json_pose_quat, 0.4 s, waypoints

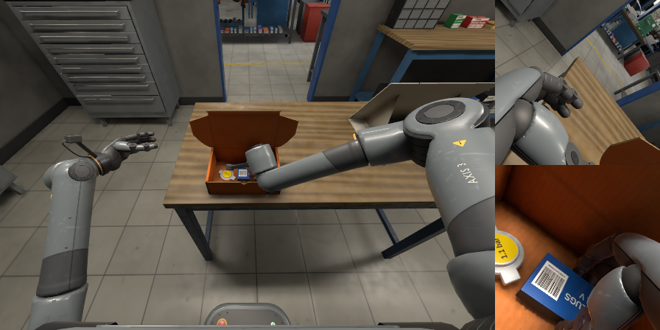R 585 -18 823, 0 0 -100, 100 1 0, 51, tips 17 13 124, 27 81 125, 6 81 125, -16 81 121. L 581 309 989, 44 -88 -15, -83 -47 31, 72, tips 16 -3 124, 28 -91 125, 6 -91 125, -17 -91 121. Base. Head 0 49. Camera 129 0 1391, 66 0 -75, 0 -100 0
{"right": {"position": [0.585, -0.018, 0.823], "rotation": [0.001, -0.705, -0.709, -0.001], "gripper": 0.051, "thumb": [0.017, 0.013, 0.124], "index": [0.027, 0.081, 0.125], "middle": [0.006, 0.081, 0.125], "ring": [-0.016, 0.081, 0.121]}, "left": {"position": [0.581, 0.309, 0.989], "rotation": [0.425, 0.700, -0.293, 0.494], "gripper": 0.072, "thumb": [0.016, -0.003, 0.124], "index": [0.028, -0.091, 0.125], "middle": [0.006, -0.091, 0.125], "ring": [-0.017, -0.091, 0.121]}, "base": [0.000, 0.000, 0.000], "head": [0.001, 0.850]}

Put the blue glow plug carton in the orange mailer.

{"right": {"position": [0.583, -0.018, 0.829], "gripper": 0.052, "thumb": [0.017, 0.012, 0.124], "index": [0.027, 0.082, 0.125], "middle": [0.006, 0.082, 0.125], "ring": [-0.016, 0.082, 0.121]}, "left": {"position": [0.581, 0.308, 0.990], "thumb": [0.017, -0.003, 0.124], "index": [0.027, -0.090, 0.125], "middle": [0.006, -0.092, 0.125], "ring": [-0.016, -0.091, 0.121]}, "head": [0.012, 0.851]}
